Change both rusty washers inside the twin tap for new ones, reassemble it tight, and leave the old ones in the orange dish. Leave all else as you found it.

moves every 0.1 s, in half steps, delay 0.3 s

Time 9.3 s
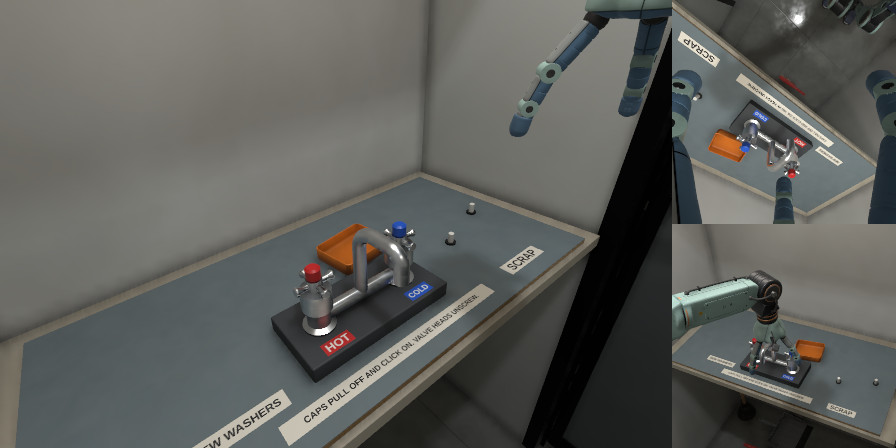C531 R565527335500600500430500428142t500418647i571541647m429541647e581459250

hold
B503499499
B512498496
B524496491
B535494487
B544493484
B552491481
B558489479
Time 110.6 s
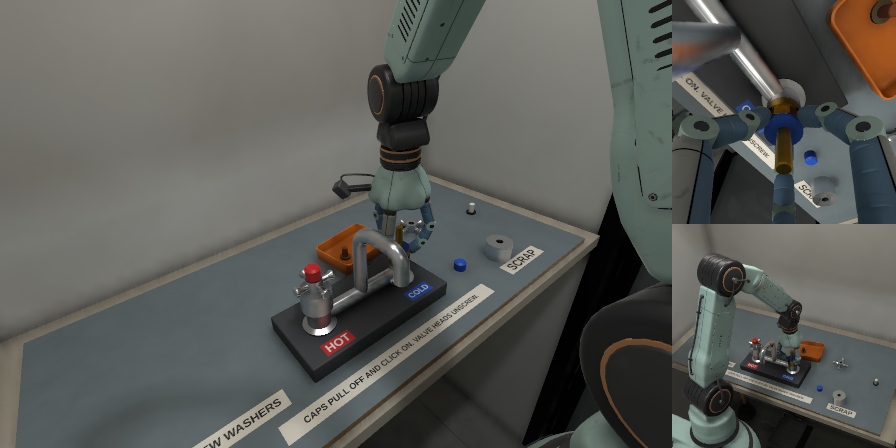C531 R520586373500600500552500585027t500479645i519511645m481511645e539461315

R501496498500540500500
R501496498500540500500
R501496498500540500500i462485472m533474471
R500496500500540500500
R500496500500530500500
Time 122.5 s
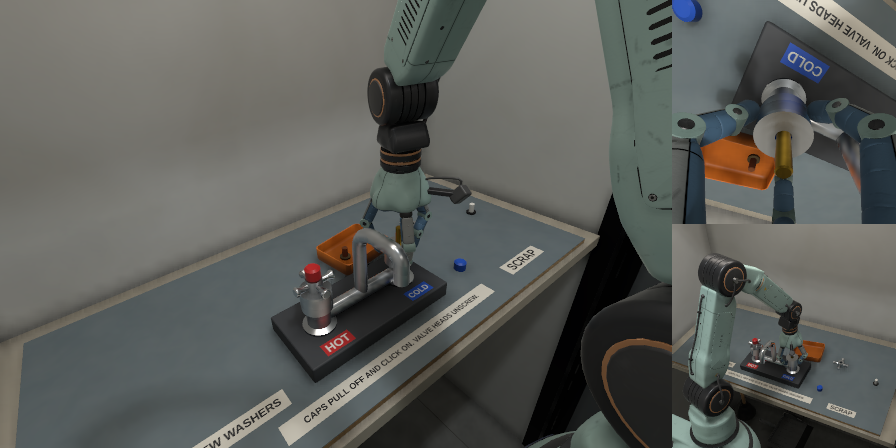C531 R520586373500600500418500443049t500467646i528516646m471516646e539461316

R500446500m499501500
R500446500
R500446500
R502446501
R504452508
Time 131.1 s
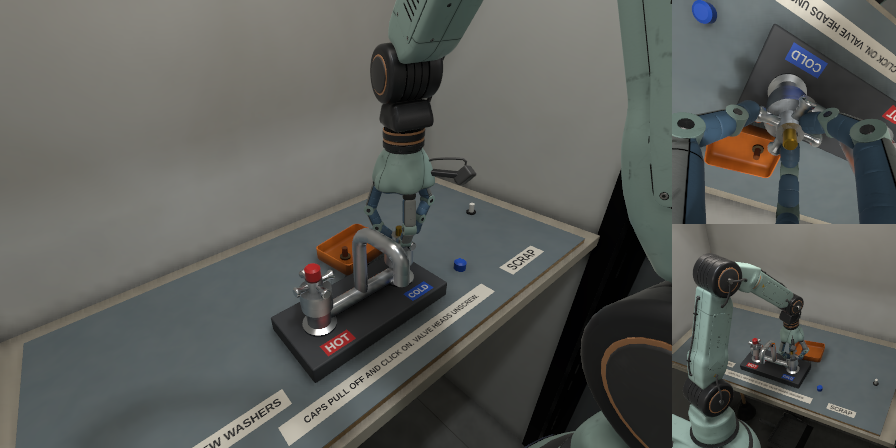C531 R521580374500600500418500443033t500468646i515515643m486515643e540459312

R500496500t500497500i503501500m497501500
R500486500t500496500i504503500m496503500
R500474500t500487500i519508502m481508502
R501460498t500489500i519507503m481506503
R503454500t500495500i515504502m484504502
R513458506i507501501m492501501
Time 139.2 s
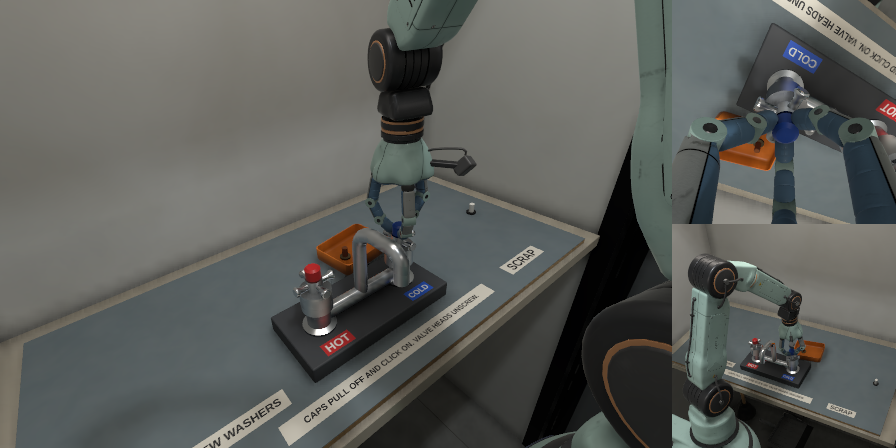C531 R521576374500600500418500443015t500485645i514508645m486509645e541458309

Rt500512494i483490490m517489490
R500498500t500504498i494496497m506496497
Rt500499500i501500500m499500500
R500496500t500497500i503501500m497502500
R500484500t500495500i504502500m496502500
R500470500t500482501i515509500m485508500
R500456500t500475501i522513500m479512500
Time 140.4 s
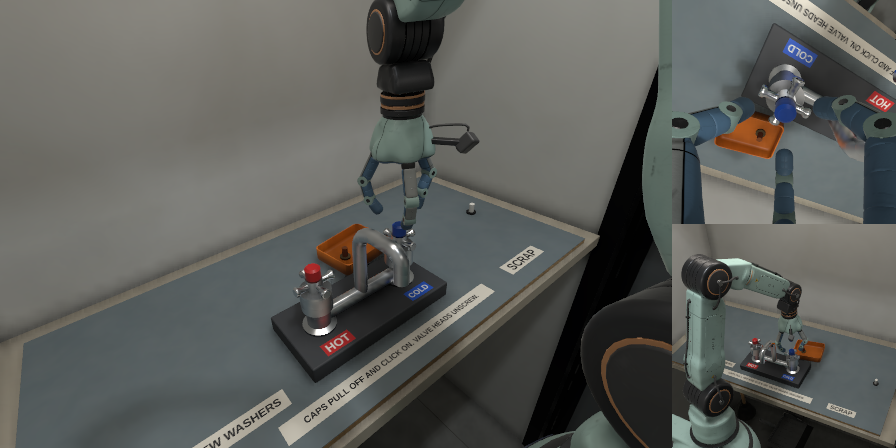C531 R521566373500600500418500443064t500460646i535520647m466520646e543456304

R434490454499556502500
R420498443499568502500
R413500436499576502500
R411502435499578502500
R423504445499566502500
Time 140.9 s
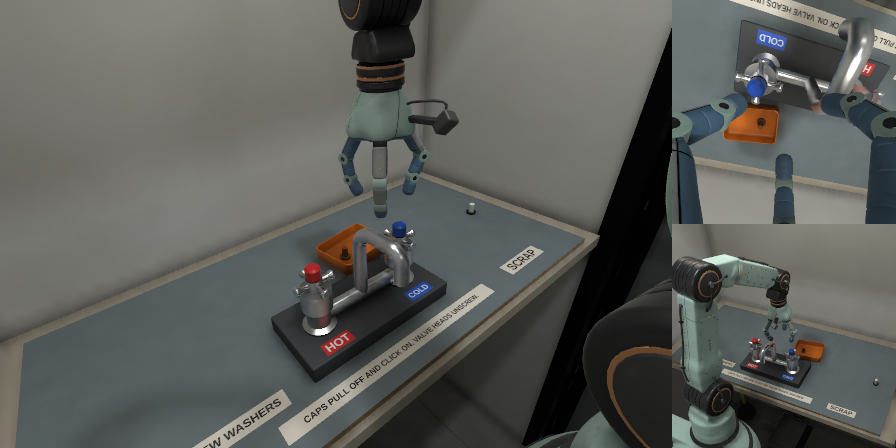C531 R511557367500600501405500470071t500456646i538522647m462522646e545455297

R438510455499554502500
R458530469499538502500
R474548481499524502500
R487550491
R494542498
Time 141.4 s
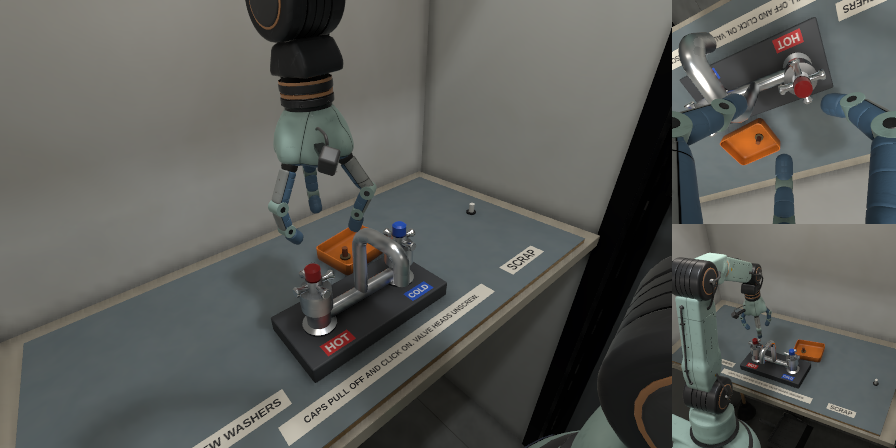C531 R489558351501600501406500533071t500456646i538522647m462522646e543455296

R500526500499500502500
hold
hold
hold
hold
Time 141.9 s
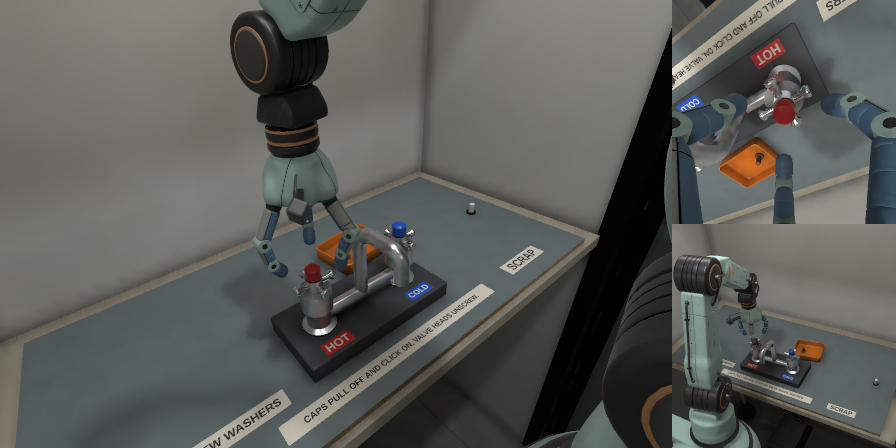C531 R486569349500600500410500543071t500456646i538522647m462522646e538456300

R500512500t500512500i490494500m510494500
R500522500
R500528500t500512500i490494500m510494500
R500526500t500512500i489494500m510494500
R501516498t500511500i490494500m510494500
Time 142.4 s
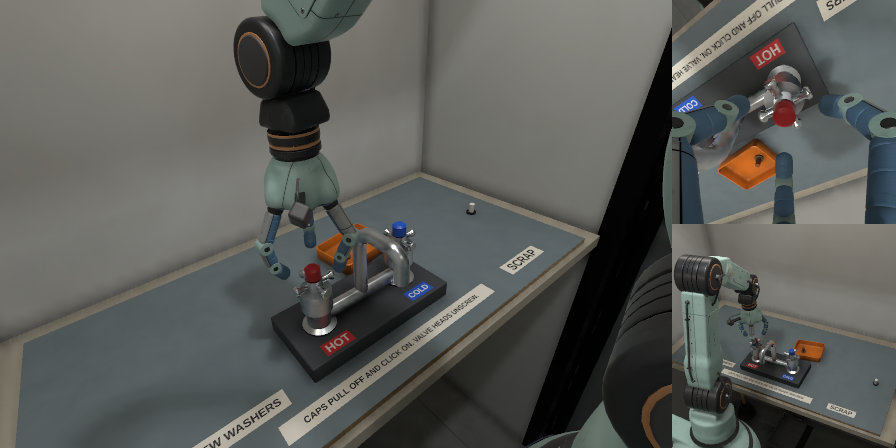C531 R486571349500600500410500543061t500462646i534519647m466520646e538457301

Rt500512500i489494500m510494500
Rt500512500i489494500m510494500
Rt500510500i490494500m510494500
Rt500506497i491495496m508495496
Rt500514491i480488486m519489487
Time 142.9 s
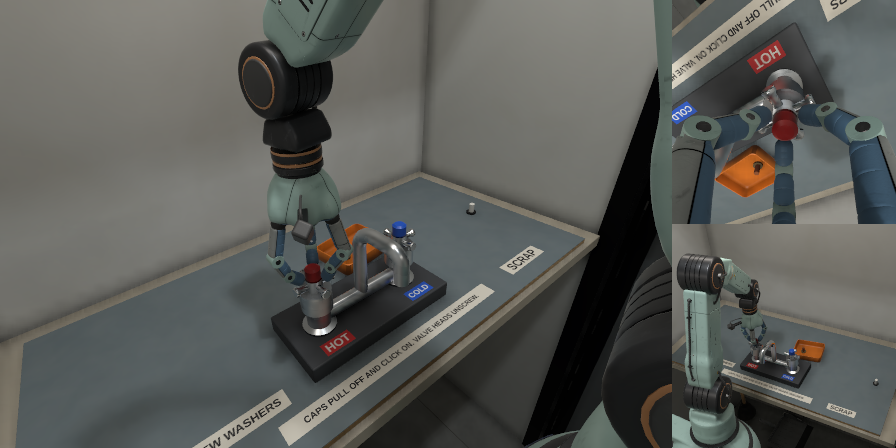C531 R486575349500600500410500543025t500481647i518511647m481511647e535458303

Rt500523484i470483475m530483476
Rt500525484i469483475m531482476
R499492502t500524485
R499486502i470485477m530482477
R500482500
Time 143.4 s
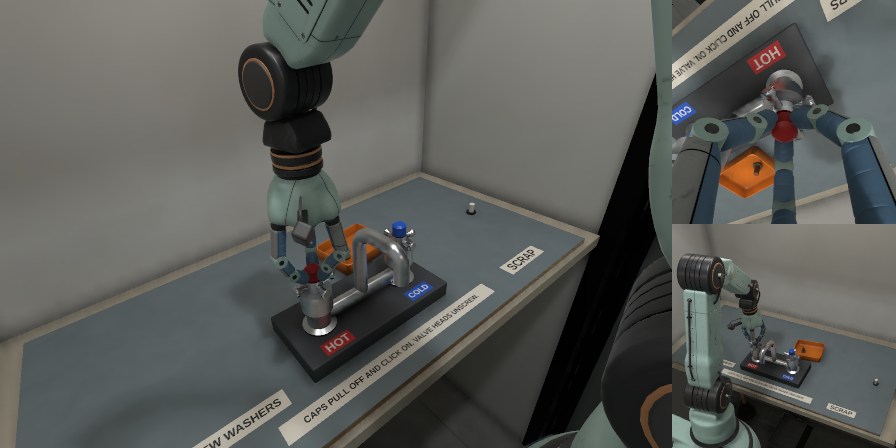C531 R486576348500600500410500543015t500486645i514507646m486508646e535458303

R500482500m530482476
R500482500t500518490i476488484m524486483
R500482500t500515491i479490486m522487485
R500488500
hold
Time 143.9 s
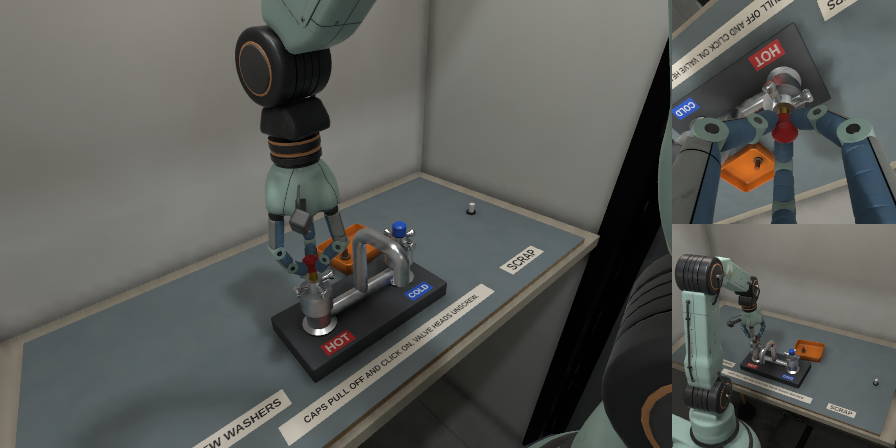C531 R486572349500600500410500543015t500486645i514507645m485508646e537457302

hold
R496488499t500515492i480490488m522489486
R488478495t500514493i482491489m521490487
R472486489t500513494i484491490m520490488
R457504482t500512494i484491491m519490489
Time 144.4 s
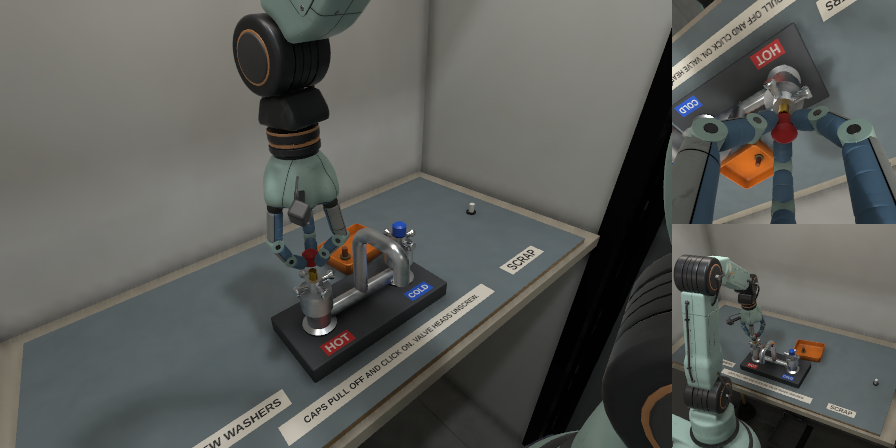C531 R486569349500600500410500543015t500486645i513508645m484508646e538457301

R443522478t500512494i485492491m518491489
R435534474i485492492m518491490
R430548472t500511495
R431558473t500513493i483491490m520490488
R440572475t500515492i481490488m522489486
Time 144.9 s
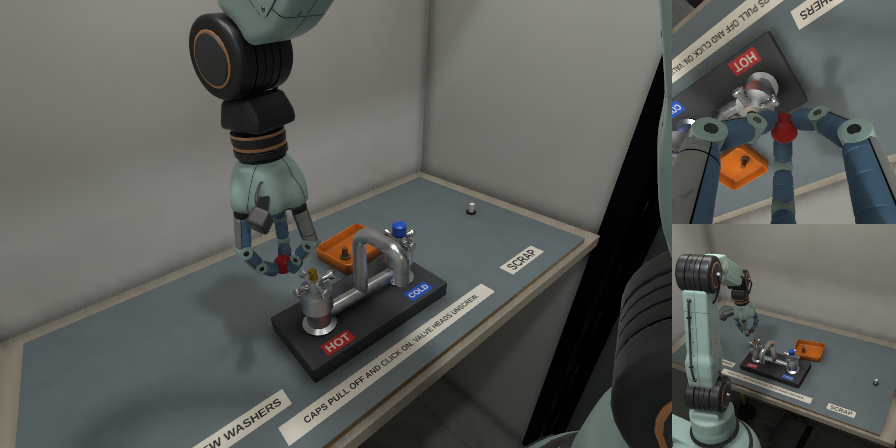C531 R475570344500600500410500543016t500485645i513508645m484508646e534458302

R449582480t500516491i479489486m524488484
R455588482m523488485
R462588483
R475580489
R488566495
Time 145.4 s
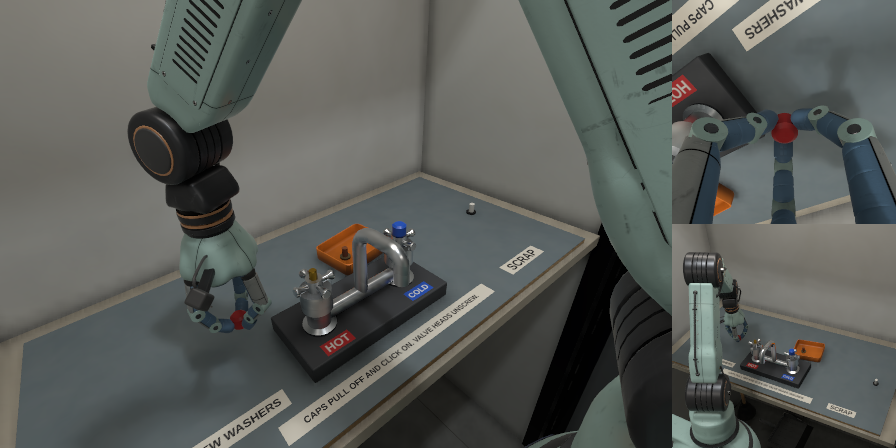C531 R458589338501600500410501543015t500486645i513508645m485508646e517465309

R497542497
R500522500t500513494i482491490m520489488
R500508500t500510496i486493493m517492491
hold
Rt500511495i486493492
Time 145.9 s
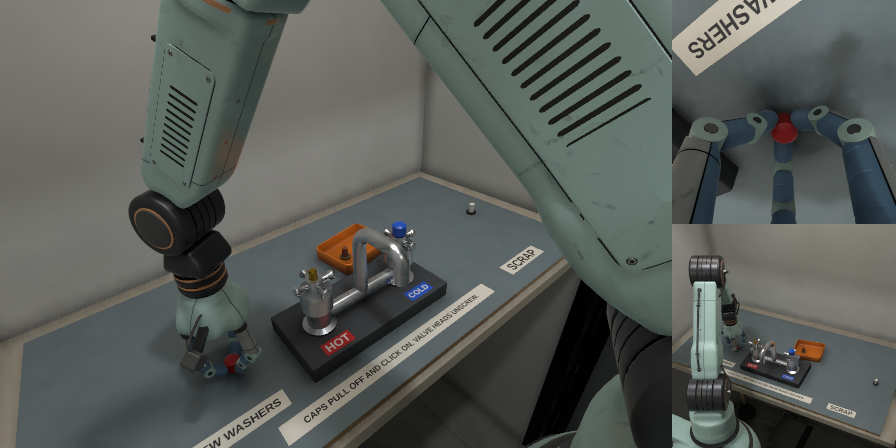C531 R453606336500600500410500543015t500486645i513508645m485508646e503475314

hold
hold
Rt500505498i492496497m509495496
R500498500t500499500i500500501m501500500
Rt500498500i502501500m498501500
R500494500t500496500i503502500m497502500
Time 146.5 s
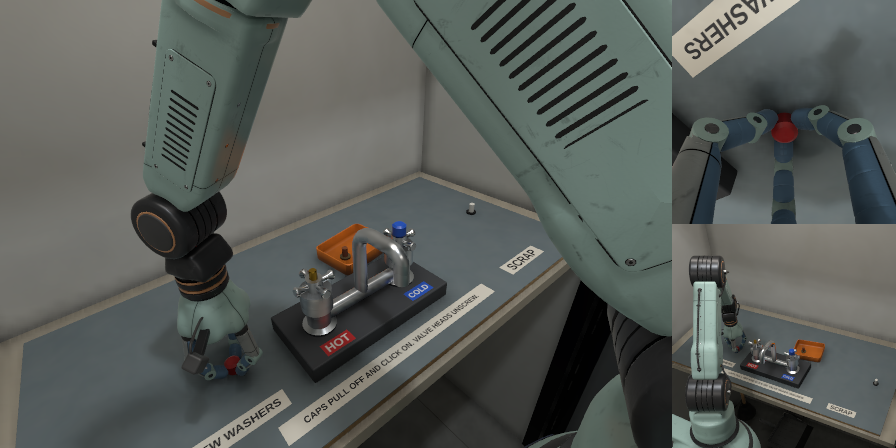C531 R453607336500600500410500543016t500485646i514508646m485508646e503476314

R500484500t500489500i509505499m491505500
R500472500t500477500i519512499m480512499
R502456501t500478500i519511500m482511500
R506442502500502500500t500485500
R518422507500508500500
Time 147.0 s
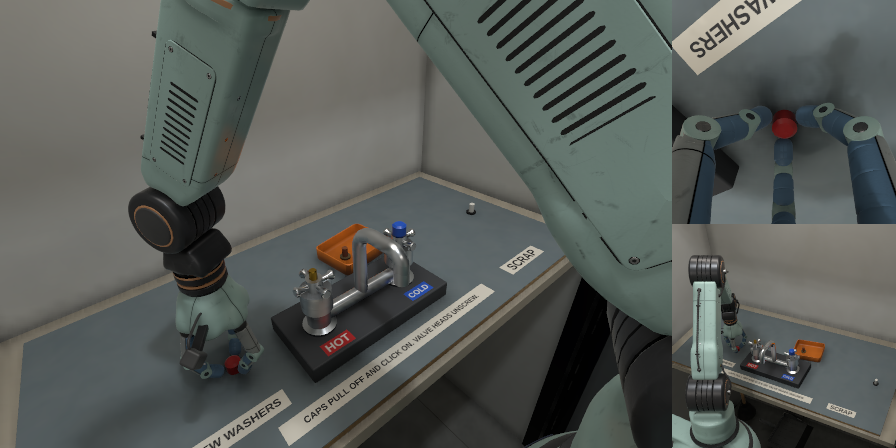C531 R453604336500600500410500543032t500476646i520511646m478512646e504475313

R528410511500514500500
R536410513500516500500
R542418515498518499500
R556428521500524497500
R569432527501532498500
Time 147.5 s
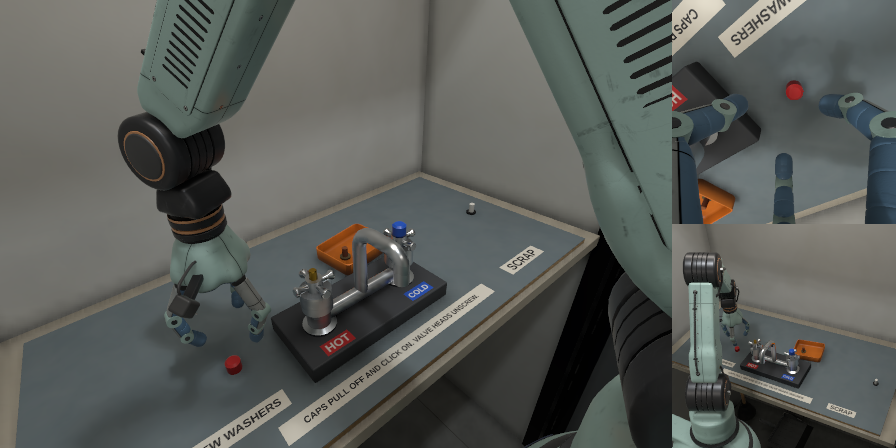C531 R458584337499600500413499549069t500457646i537521646m463521646e515466309

R576438528500534500500
R576444528498534499500
R564458523500530497500
R550474519501522498500
R535502514501516498500
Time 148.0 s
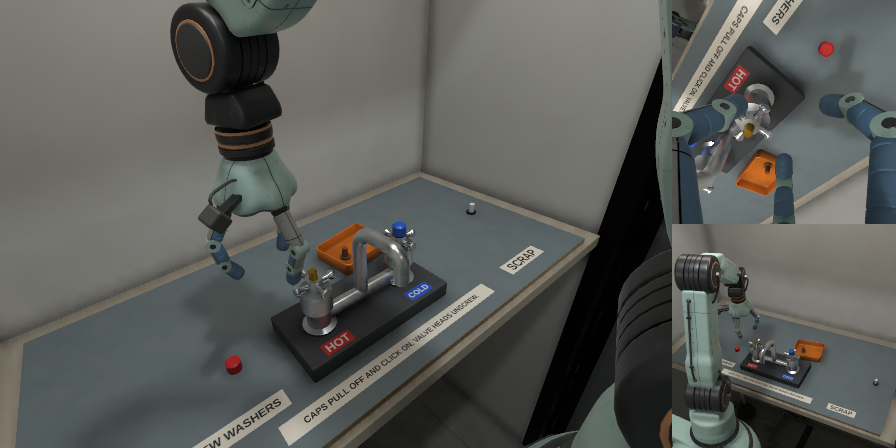C531 R476565344499600500429499570070t500457646i537521646m463521646e534457301

R523530509498512499500
R510550506
R503560503
R500560500
R501556498
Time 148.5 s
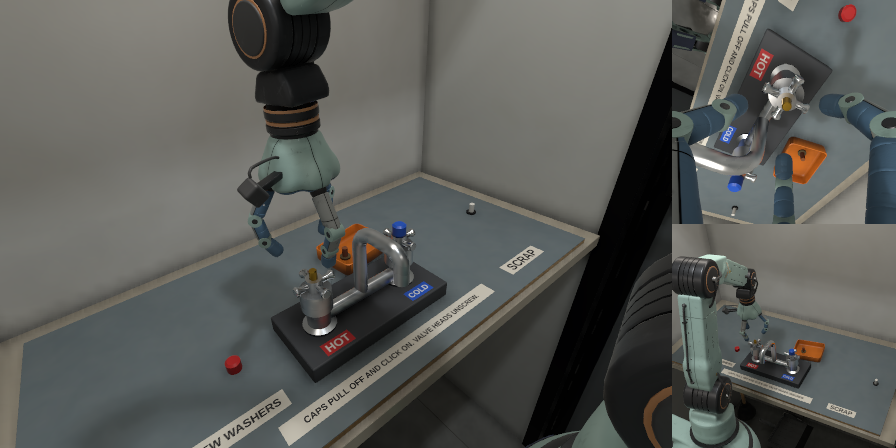C531 R486565348500600499442500582070t500457646i537521646m463522646e541455298

R500542500
R500524500
hold
R500502500
hold
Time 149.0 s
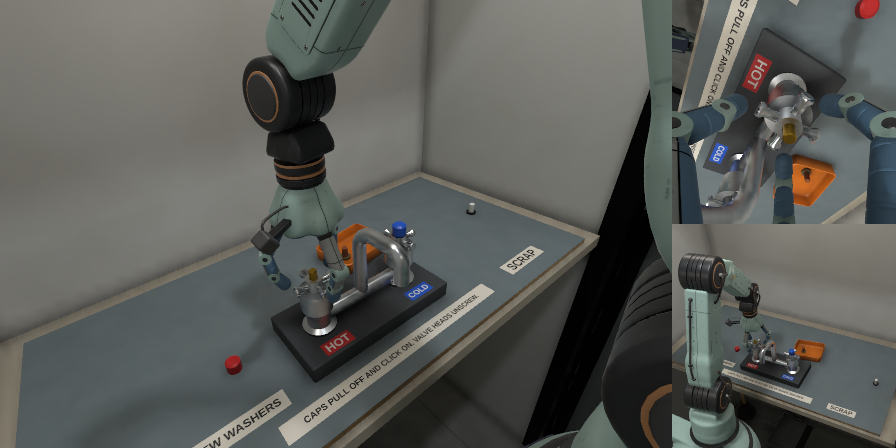C531 R487579348500600499442501582070t500457646i537521646m463522646e534458304

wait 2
R500502500t500512500i490494500m510494500
hold
R500502500t500512500i490494500m510494500
Rt500501500i499500500m501499500
Rt500510497i488493496m511493496
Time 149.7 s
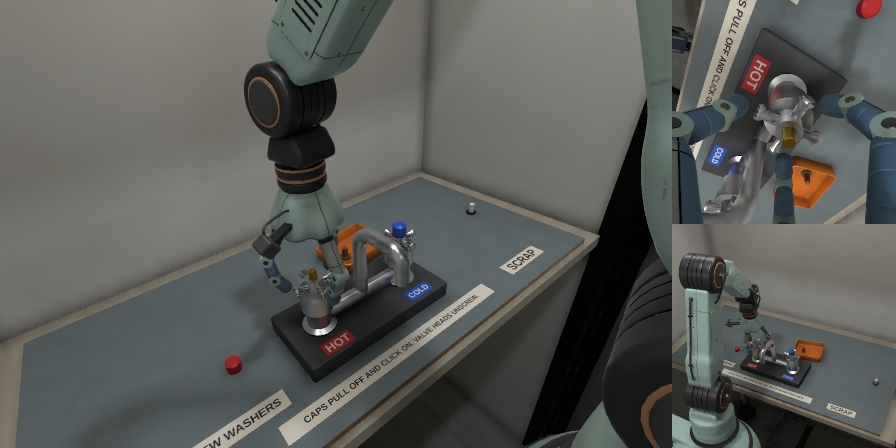C531 R487580348500600500442500582065t500459646i535520646m464520646e534458305

Rt500520492i477485489m523485489
Rt500527488i471481483m531481483
R500498500i479485487m525482486
R500484500t500528489i481483488m518484489
R500466500i482482488m516483489
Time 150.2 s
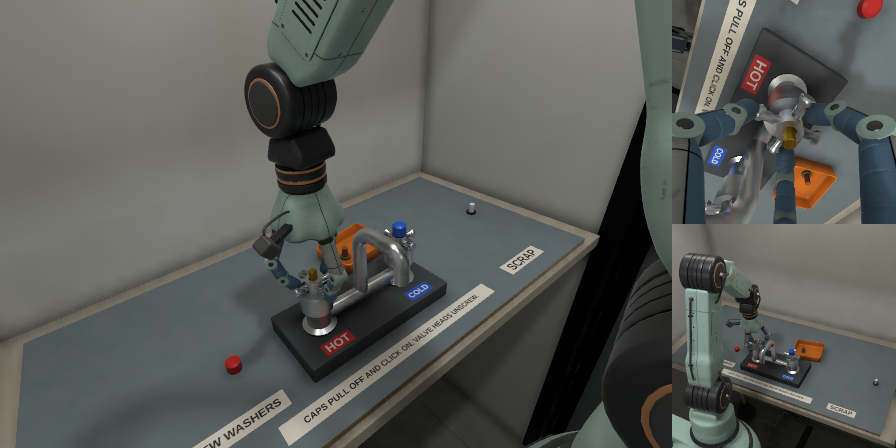C531 R487580348500600500442500582042t500467646i520514644m476517645e534458305

R500452500m516482489
R500444500
R499440502
R497444503
R491460513
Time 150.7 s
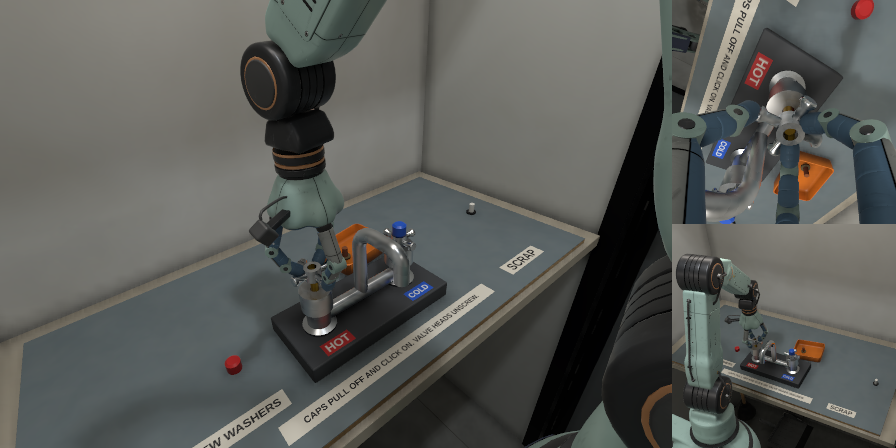C531 R487574348500600500442500582033t500469646i515515643m485515643e537457302

R482476527
R472506539i483480487m516481488
R467534548
R458558559
R450574571
